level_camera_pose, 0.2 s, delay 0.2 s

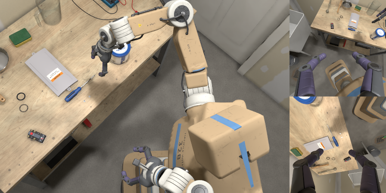R -56 1131 570, -22 97 -8, 41 2 -91, 68, tips 0 -47 146, 0 37 147. L 79 995 149, -49 80 35, 42 -13 90, 70, tips 0 48 146, 0 -39 147. Camera 2311, 12 93 36, 99 -13 0
R486783392478597492541502409068t500500500i500500500 L520749287451580535542487590070t500500500i500500500

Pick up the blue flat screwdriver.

R477776393467593485558507419044t500516500i500488500 L507747289439553559566494575047t500484500i500511500
